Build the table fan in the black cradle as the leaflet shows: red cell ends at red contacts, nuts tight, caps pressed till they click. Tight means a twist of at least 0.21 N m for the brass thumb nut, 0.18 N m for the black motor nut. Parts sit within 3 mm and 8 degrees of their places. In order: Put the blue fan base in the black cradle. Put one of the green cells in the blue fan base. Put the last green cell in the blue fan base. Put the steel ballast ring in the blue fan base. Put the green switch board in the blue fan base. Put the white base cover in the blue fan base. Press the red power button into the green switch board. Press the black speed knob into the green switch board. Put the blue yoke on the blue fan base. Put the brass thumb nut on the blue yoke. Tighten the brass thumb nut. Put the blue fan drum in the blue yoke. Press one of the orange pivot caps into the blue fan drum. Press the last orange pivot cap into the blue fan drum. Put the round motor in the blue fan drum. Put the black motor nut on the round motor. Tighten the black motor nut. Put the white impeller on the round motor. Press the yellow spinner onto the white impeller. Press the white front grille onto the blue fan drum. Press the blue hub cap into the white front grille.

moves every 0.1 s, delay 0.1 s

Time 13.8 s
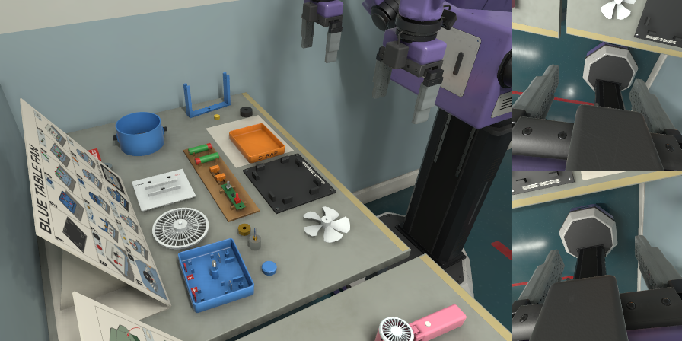C538 R538605502500600500453500589094e549548585 L564597418500600500453500588094e647548403

hold
R500498500 L500498500
R500492500e500492500 L500492500e500492500
R500483500e500483500 L500484500e500483500
R500475500e500475500 L500475500e500475500
R501468500e501472500 L501468501e500471502
R501468500e501472500 L501467500e500471502
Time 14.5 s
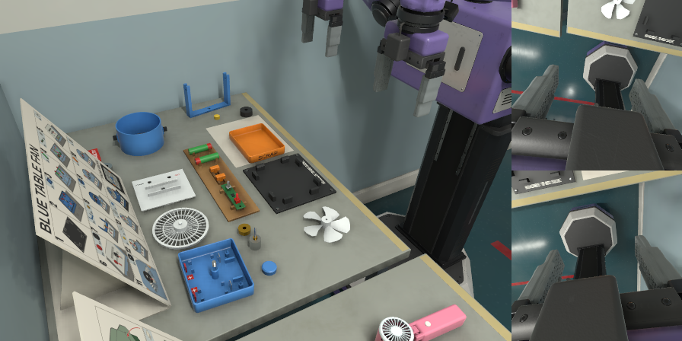C538 R538599502500600500454500589094e549541585 L564591418500600500453500588094e647541403

R500470500e501473500 L500470500e500472501
R500472500e501473500 L500473500e500473500
R500474500e500473500 L500474500e500474500
R500475500e500474500 L500475500e500474500
R500475500e500474500 L500474500e500474500
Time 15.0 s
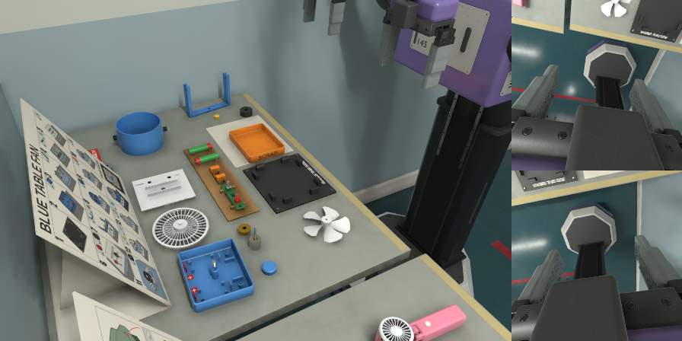C538 R538586502500600500454500589094e550530585 L564578418500600500453500588094e647529404

R500475500e500474500 L500474500e500474500
R500477500e499475500 L500477500e500475498
R500484500e498480501 L500484500e500480497
hold
hold
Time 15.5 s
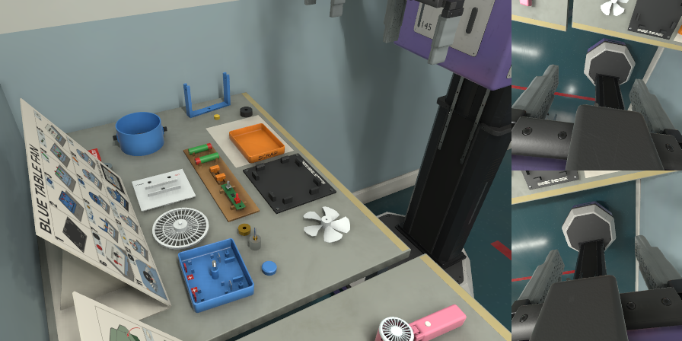C538 R538577502500600500453500589094e549520585 L564569418500600500453500588094e647520403

hold
hold
hold
hold
R499500500500500501500
R494502497500501504500
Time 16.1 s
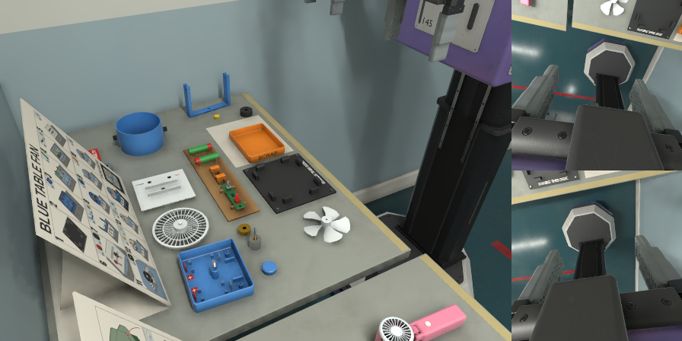C538 R538577502500600500453500589094e549520585 L564569418500600500453500588094e647520403

R488505493499502510500
R480508488498502516500e504493493
R473509483496502521500e506490490
R466508477493502526500e508488487
R463505471490500530500e510486485
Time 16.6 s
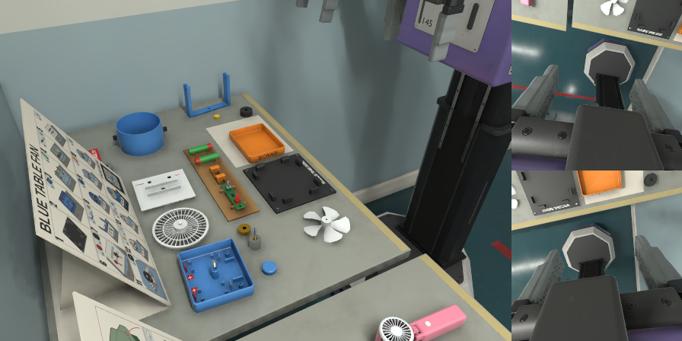C538 R531580497481598497456494590094e550518582 L564568418500600500453500588094e647520403

R463501464487497533500e512485482
R468498457484492534500e515483480
R477496450482486533500e517483478
R491496445481480529500e519482476
R508501443482473523500e521482475
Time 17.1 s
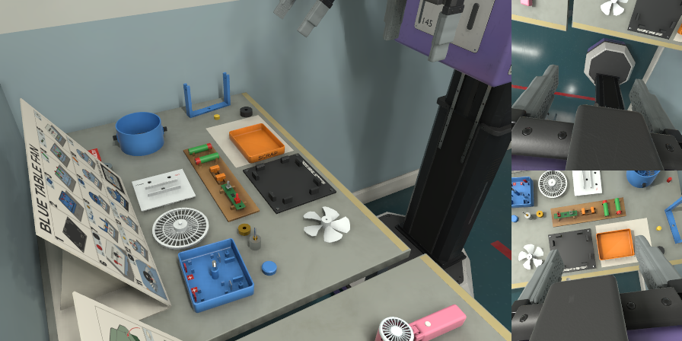C538 R517580478438573471450492586094e557510572 L564569418500600500453500588094e647520403

R525509445485467516500e523483474
R541520453491462509500e524485475
R554532465498459502500e524487476
R562542480506457497500e522489478
R565550497514457494500e519492480
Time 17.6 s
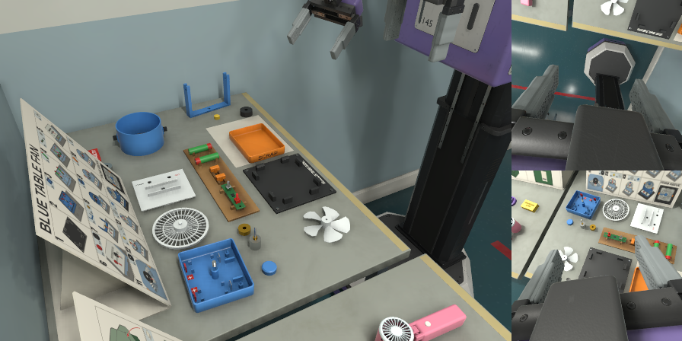C538 R533589459456560433414492550094e567504561 L564569418500600500453500588094e647520403

R562554515521458493500e516494483
R555555532527459494500e513496485
R545552546531461496500e510497488
R533548558534465498500e508498489
R520541564535470501500e506499490
